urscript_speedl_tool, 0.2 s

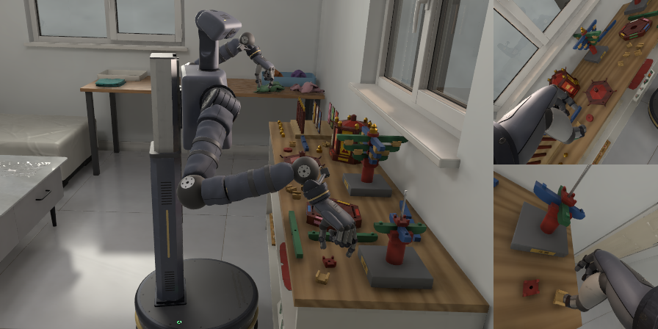R 253 598 994, -3 100 -7, 86 -1 -52, 35, tips 15 12 124, 15 81 126, 7 43 74, -10 40 66, -21 39 60. L 93 363 2036, 0 100 0, -91 0 42, 21, tips 15 -22 124, 15 -72 125, 7 -44 74, -10 -40 66, -22 -39 59. Base. Camera 694, 1 35 94, 100 -3 0

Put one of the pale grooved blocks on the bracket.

speedl(in_tool([-0.049, -0.063, 0.102, -0.03, -0.37, -0.51]), a=5) # right
rq_move(161) # right
set_thumb([0.000, 0.000, 0.000]) # right
set_index([0.000, 0.000, 0.000]) # right
set_middle([0.000, 0.000, 0.000]) # right
set_ring([0.000, 0.000, 0.000]) # right
set_little([0.000, 0.000, 0.000]) # right
speedl(in_tool([0.000, 0.000, 0.000, 0.00, 0.00, 0.00]), a=5) # left
rq_move(201) # left
set_thumb([0.000, 0.000, 0.000]) # left
set_index([0.000, 0.000, 0.000]) # left
set_middle([0.000, 0.000, 0.000]) # left
set_ring([0.000, 0.000, 0.000]) # left
set_little([0.000, 0.000, 0.000]) # left
set_base([0.000, 0.000, 0.00])
